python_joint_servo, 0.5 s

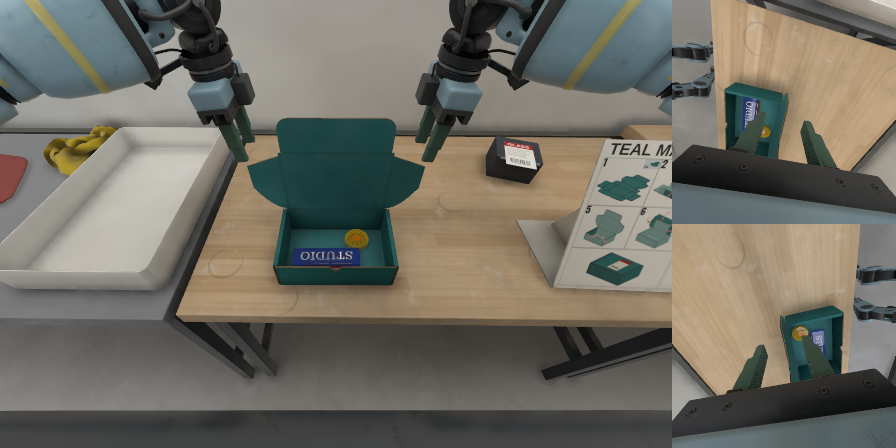R joints 129 27 -94 71 -75 91 -45, 602 -164 1045, 0 11 -99, -100 0 0, 49. L joints 127 28 -90 72 -78 93 -45, 602 166 1046, 0 -10 -99, 100 0 0, 50. Torso joints 416. Base. Head 0 50. Camera 186 0 1318, 64 0 -77, 0 -100 0
right.servo_j([2.251, 0.475, -1.645, 1.244, -1.308, 1.594, -0.792])
right.gripper.move(0.049)
left.servo_j([2.216, 0.482, -1.578, 1.253, -1.362, 1.630, -0.781])
left.gripper.move(0.050)
torso.move(0.416)
base.move(0.000, 0.000, 0.000)
head.move(-0.001, 0.873)

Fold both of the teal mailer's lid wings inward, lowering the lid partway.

right.servo_j([2.205, 0.433, -1.654, 1.150, -1.304, 1.600, -0.845])
left.servo_j([2.174, 0.431, -1.589, 1.147, -1.355, 1.641, -0.843])
